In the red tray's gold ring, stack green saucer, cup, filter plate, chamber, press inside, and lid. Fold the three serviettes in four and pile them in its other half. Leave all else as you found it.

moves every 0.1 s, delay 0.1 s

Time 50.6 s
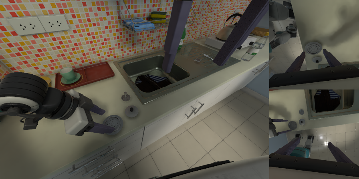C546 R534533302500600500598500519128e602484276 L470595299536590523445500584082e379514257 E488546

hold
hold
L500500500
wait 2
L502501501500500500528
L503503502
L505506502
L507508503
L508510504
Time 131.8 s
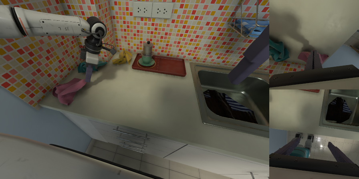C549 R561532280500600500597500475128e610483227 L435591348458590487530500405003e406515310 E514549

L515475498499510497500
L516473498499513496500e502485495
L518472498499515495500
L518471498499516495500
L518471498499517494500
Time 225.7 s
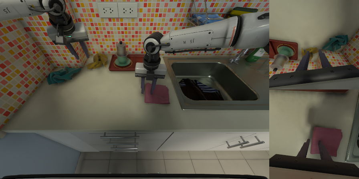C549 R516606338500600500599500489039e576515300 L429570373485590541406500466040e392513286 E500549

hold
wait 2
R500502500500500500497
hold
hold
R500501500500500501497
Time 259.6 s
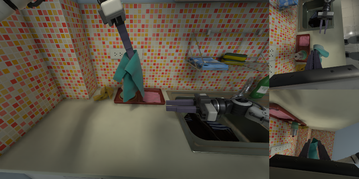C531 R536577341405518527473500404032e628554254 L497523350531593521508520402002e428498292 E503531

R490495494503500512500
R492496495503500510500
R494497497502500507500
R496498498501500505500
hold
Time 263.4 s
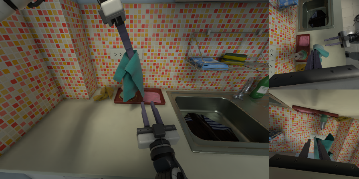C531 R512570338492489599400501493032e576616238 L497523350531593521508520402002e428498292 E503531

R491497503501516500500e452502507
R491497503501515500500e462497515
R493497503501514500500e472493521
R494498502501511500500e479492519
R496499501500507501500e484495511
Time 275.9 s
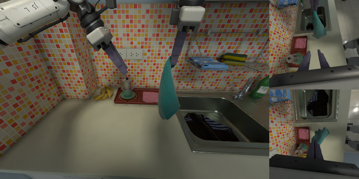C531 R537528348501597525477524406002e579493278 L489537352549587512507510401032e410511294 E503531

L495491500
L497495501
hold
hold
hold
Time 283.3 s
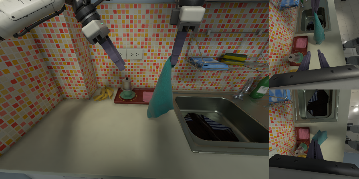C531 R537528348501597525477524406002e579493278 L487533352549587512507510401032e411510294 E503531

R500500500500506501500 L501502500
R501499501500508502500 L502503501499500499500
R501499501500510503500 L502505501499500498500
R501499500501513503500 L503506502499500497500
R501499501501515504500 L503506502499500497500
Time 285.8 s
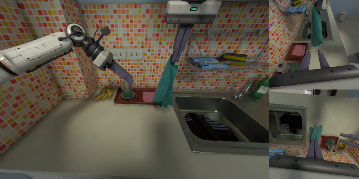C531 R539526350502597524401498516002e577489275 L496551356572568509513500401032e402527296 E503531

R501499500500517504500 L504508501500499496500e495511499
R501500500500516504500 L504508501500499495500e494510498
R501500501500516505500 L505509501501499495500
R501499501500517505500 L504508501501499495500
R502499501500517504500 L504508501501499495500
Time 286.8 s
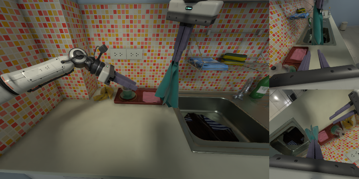C531 R541526350502597525433483572002e576488274 L501560357583554514517499401032e396539294 E503531

R501500501500516504500 L505506500501499495500
R501499501500516505500 L505506499501499495500
R501499501500517505500 L505506499501499495500
R501500500500517504500 L505506499501499495500
R501500500501517504500 L506506500501499495500
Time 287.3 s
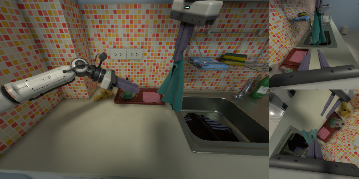C531 R541525351501597524461478590002e575487274 L504564357587546516519500402032e394545292 E503531

R501499501501517504500 L506505500501499495500
R502499501500517504500 L506506499501499495500
R501500500500517504500 L505506499501499495500
R501500500500517504500e497497497 L505505499501499495500
R501499501500517504500 L505505498501499495500
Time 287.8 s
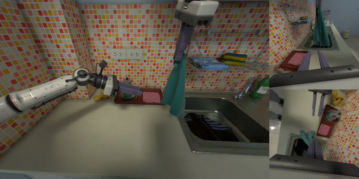C531 R542525351502597525494476597002e575487273 L507567357591537519520500402032e393551291 E503531

R501499501500516505500 L505506499501499495500
R501500501500515504500 L504505500501500495500
R501500501501514503500 L505505499501500496500
R500500500501511503500 L504504499501499497500
R500499500500509502500 L503502499501499497500
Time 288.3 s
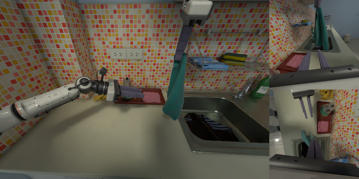C531 R542525352502597525524475594002e574485272 L510570356593529521522500402032e393557290 E503531

R501499500500506502500 L502502499500500498500
R500501500500504501500
L501501500
hold
hold
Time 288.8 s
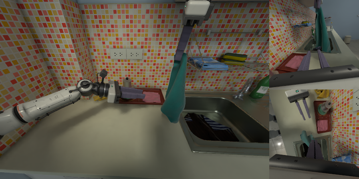C531 R542525352502597525533476591002e574485272 L510570356594527521522499402032e393559290 E503531

hold
hold
hold
hold
hold
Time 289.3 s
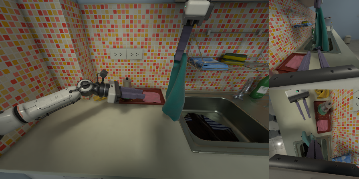C531 R542525352502597525533476591002e574485272 L510571356594527521522499402032e393559290 E503531

hold
hold
hold
hold
hold
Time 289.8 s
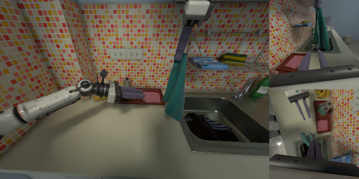C531 R542525352502597525533476591002e574485272 L510571356594527521522499402032e393559290 E503531

hold
hold
hold
hold
hold
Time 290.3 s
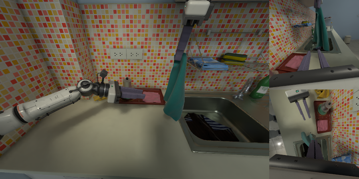C531 R542525352502597525533476591002e574485272 L510571356594527521522499402032e393559290 E503531

hold
hold
hold
hold
hold
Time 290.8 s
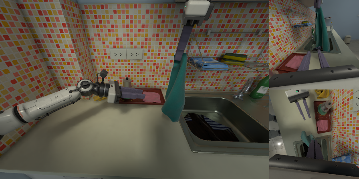C531 R542525352502597525533476591002e574485272 L510571356594527521522499402032e393559290 E503531

hold
hold
hold
hold
hold
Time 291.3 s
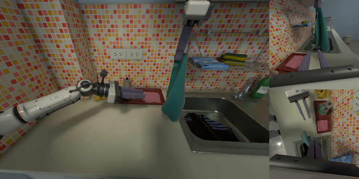C531 R542525352502597525533476591002e574485272 L510571356594527521522499402032e393559290 E503531

hold
hold
hold
hold
hold
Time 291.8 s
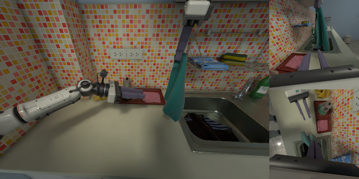C531 R542525352502597525533476591002e574485272 L510571356594527521522499402032e393559290 E503531

hold
hold
hold
hold
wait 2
L502499502500501500497
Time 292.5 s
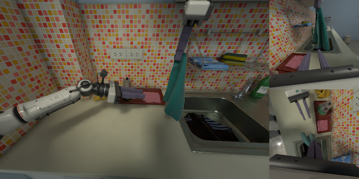C531 R542525352502597525533476591002e574485272 L510571356594527521522499402032e393559290 E503531

L506498504500502500500
L511496507500504500500
L515494510500506500500
L519493512500508500500
L521493513500508500500
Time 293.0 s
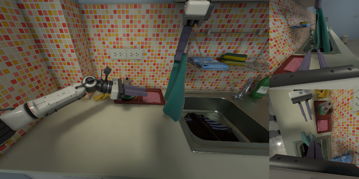C531 R542525352502597525533476591002e574485272 L515569359595527515516499401029e400560294 E503531

L523494512500507500500
L525497509501506500500
L527500507501505500500
L527503505500504500500
L524504504500503500500
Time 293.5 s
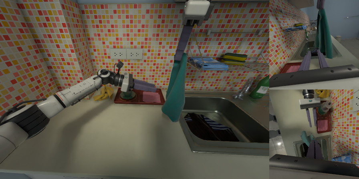C531 R542525352502597525533476591002e574485272 L528567364596527501502500400029e420558302 E503531

L520504503500502500500
L515503502500501500500
L510502501
L504501501500500500500
hold
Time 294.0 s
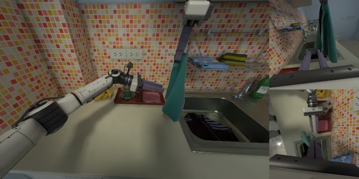C531 R542525352502597525533476591002e574485272 L538568365596526497497499400029e432557304 E503531

hold
hold
hold
L500500500
hold
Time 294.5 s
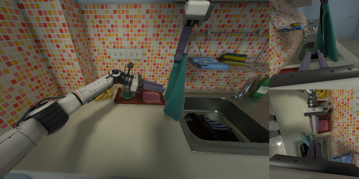C531 R542525352502597525533476591002e574485272 L538569366596526497497499400029e433557304 E503531

hold
hold
L503501500
L506502500
L511503500
L515504499
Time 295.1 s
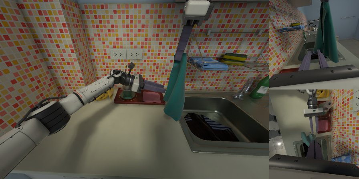C531 R542525352502597525533476591002e574485272 L540569366596526497497499400029e434557304 E503531

L517504499
L518505500
L518504500
L516504499
L512503499
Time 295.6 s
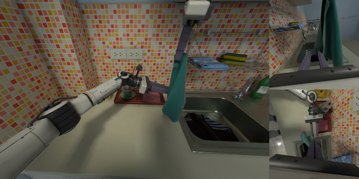C531 R542525352502597525533476591002e574485272 L550571365596526497497499400029e443557304 E503531

L507502500
L503501500
L501500500
hold
hold
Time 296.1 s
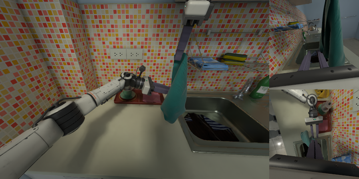C531 R542525352502597525533476591002e574485272 L553572365596526497497499400029e446557304 E503531

hold
L500500500500500500494
hold
hold
hold
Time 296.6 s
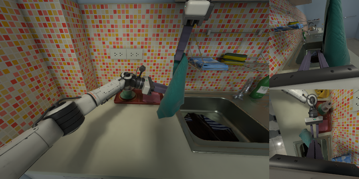C531 R542525352502597525533476591002e574485272 L553572365596526497497499400029e446557304 E503531

L500500500500500500494
L500500500500500500494
L500500500500500500494
L500500500500500500494
L500500500500500500495
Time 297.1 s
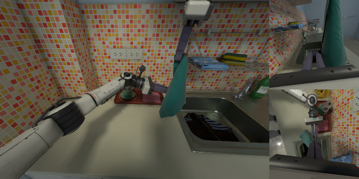C531 R542525352502597525533476591002e574485272 L553572365596526497497499400011e446557304 E503531

hold
L500500500500500500497
hold
hold
hold
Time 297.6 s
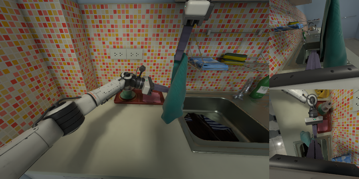C531 R542525352502597525533476591002e574485272 L553572365596526497497499400000e446557304 E503531

hold
hold
hold
hold
hold
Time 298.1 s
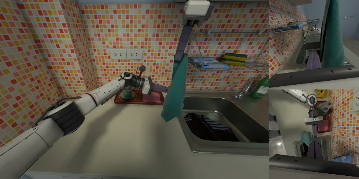C531 R542525352502597525533476591002e574485272 L553572365596526497497499400000e446557304 E503531

hold
hold
hold
hold
hold
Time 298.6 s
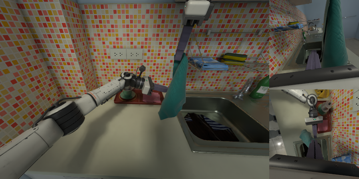C531 R542525352502597525533476591002e574485272 L553572365596526497497499400000e446557304 E503531

hold
hold
hold
hold
hold
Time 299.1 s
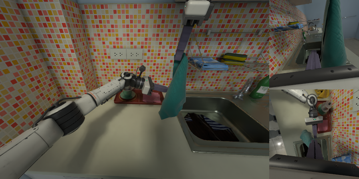C531 R542525352502597525533476591002e574485272 L553572365596526497497499400000e446557304 E503531

hold
hold
hold
hold
hold
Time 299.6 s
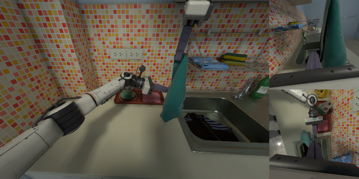C531 R542525352502597525533476591002e574485272 L553572365596526497497499400000e446557304 E503531

hold
hold
hold
hold
hold
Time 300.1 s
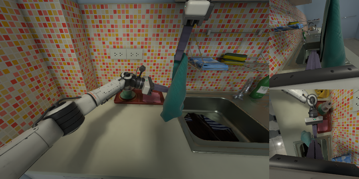C531 R542525352502597525533476591002e574485272 L553572365596526497497499400000e446557304 E503531

hold
hold
hold
hold
hold
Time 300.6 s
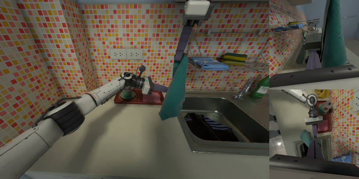C531 R542525352502597525533476591002e574485272 L553572365596526497497499400000e446557304 E503531

hold
hold
hold
hold
L498499500
L495498500
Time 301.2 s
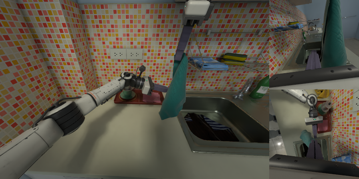C531 R542525352502597525533476591002e574485272 L553572365596526497497499400000e446557304 E503531

L491498500
L488497500
L485496500
R500499500500498500500 L483495500
R500499499500496500500 L482495500
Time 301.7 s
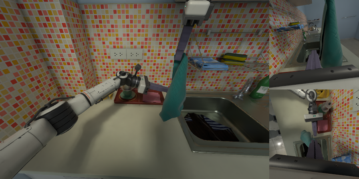C531 R542525352502597525532476592002e574485272 L546570365596526498498499400000e440557304 E503531

R500500499500495500500 L482495500500501500536
R500500499500493500500 L484496499
R500500499500491500500 L486496499
R500500499500490500500 L488497499
R500500498500489500500 L490497499
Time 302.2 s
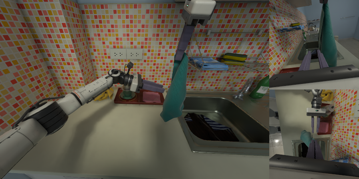C531 R542525351498597525519476595002e576486272 L537568365596526497497499400036e432557304 E503531

R500500498499488500500 L490498498
R500500498499488500500 L490498499
R500501498500488501500 L490497499
R500500498500488500500 L491497498e489498498
R500500498500489500500 L492497499e491496499
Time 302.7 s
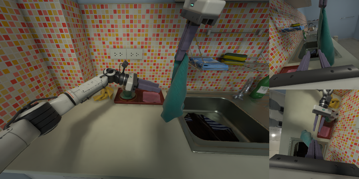C531 R542525350492597523497476597002e579487272 L532567364596526497497499400036e427557304 E503532

R499500498500490500500 L492498499
R500500499500492500500 L493499499
R500500499500494500500 L495499499
R500500499500496500500 L496499500
R500500499500497500500 L498499500
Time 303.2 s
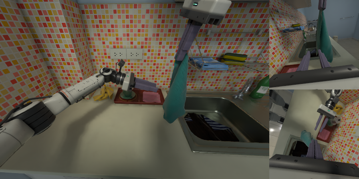C531 R542525349489597522482476596002e581488273 L528566364596527497497499400036e423556303 E503531

R500500500500498500500
hold
L500500500
hold
hold
hold
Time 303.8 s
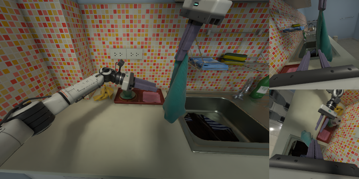C531 R542525349488597522480476595002e581488273 L528565364596526497497499400036e423556303 E503531

hold
hold
hold
hold
hold
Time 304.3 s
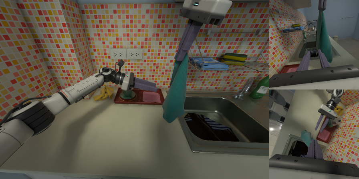C531 R542525349488597522480476595002e581488273 L528565364596526497497499400036e423556303 E503531

hold
hold
hold
hold
hold
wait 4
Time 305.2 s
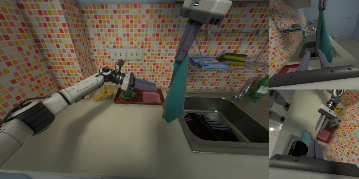C531 R542525349488597522480476595002e581488273 L528565364596526497497499400036e423556303 E503531

hold
hold
hold
hold
hold
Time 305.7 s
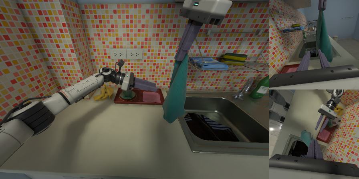C531 R542525349488597522480476595002e581488273 L528565364596526497497499400036e423556303 E503531

hold
hold
L500502499500499500497
L501505498500499500497
L503509498
